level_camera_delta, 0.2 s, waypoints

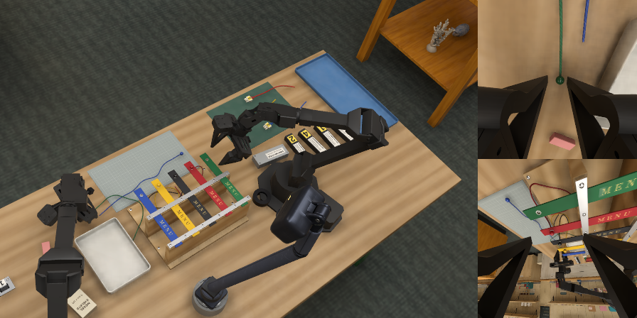R 145 1357 969, -53 83 -20, 37 1 -93, 66. L -245 1522 812, 3 100 2, 73 -1 -68, 25. Camera 2343, 13 81 57, 99 -15 0

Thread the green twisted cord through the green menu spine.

L499505502500500500500
